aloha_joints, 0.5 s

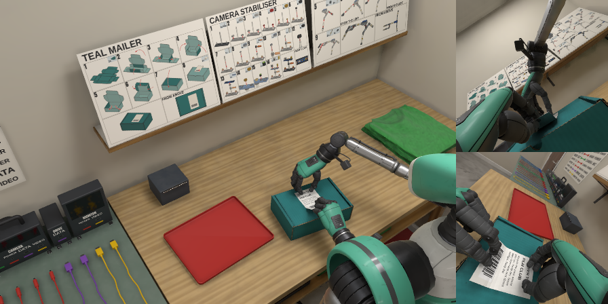R joints 59 14 -49 64 75 -75 -47, 552 2 931, -5 1 -100, 17 99 0, 22, tips 15 28 124, 21 65 125, 4 65 125, -13 65 122, -27 68 109. L joints 2 15 -51 106 -88 -53 90, 462 -1 940, 87 1 -50, -50 0 -87, 0, tips 15 -41 123, 24 -50 125, 5 -51 125, -10 -43 56, -22 -42 51. Torso joints 320. Base. Camera -299 624 2019, 70 -27 -66, -38 -93 -2
[0.035, 0.259, -0.894, 1.853, -1.531, -0.922, 1.576, 0.00, 0.015, -0.041, 0.123, 0.024, -0.050, 0.125, 0.005, -0.051, 0.125, -0.010, -0.043, 0.056, -0.022, -0.042, 0.051, 1.025, 0.244, -0.855, 1.114, 1.307, -1.305, -0.821, 0.23, 0.015, 0.028, 0.124, 0.021, 0.065, 0.125, 0.004, 0.065, 0.125, -0.013, 0.065, 0.122, -0.027, 0.068, 0.109, 0.320, 0.000, 0.000, 0.000]

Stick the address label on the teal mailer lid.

[0.036, 0.258, -0.894, 1.852, -1.530, -0.921, 1.576, 0.00, 0.018, -0.069, 0.109, 0.018, -0.031, 0.115, 0.004, -0.036, 0.116, -0.010, -0.043, 0.056, -0.021, -0.041, 0.051, 1.018, 0.242, -0.856, 1.104, 1.305, -1.296, -0.831, 0.23, 0.015, 0.028, 0.125, 0.021, 0.065, 0.125, 0.004, 0.066, 0.125, -0.013, 0.065, 0.122, -0.027, 0.068, 0.109, 0.320, 0.000, 0.000, 0.000]
